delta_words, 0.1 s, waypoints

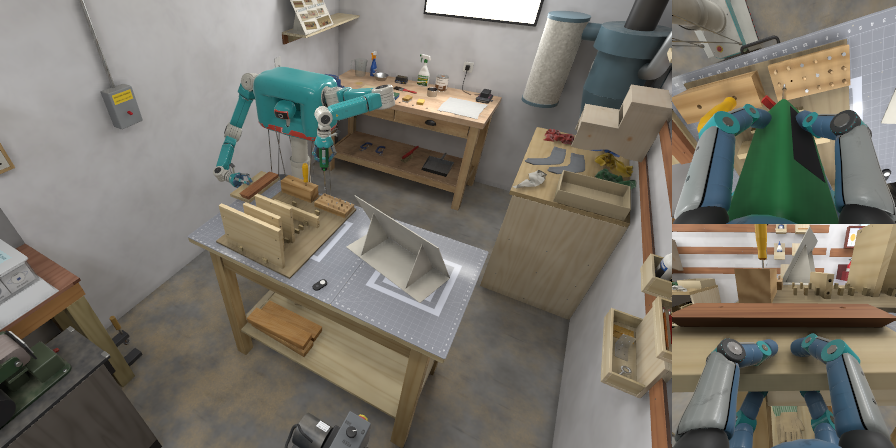R -473 1154 1749, 86 -1 -51, -36 70 -61, 22, tips 0 -17 123, 17 0 122, 0 18 123, -18 0 123. L -54 898 1571, 0 100 0, 100 0 -3, 35, tips 0 23 123, 24 0 122, 0 -25 123, -24 0 122. Base. Camera 2123, 0 63 77, 100 0 0

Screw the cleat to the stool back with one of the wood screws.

R right 0 tipaway 1 close 15t498522488i464507471m496457454r542504456 L left 15 up 31 away 21 tipaway 0 close 14t500467478i458500467m500544464r543500466
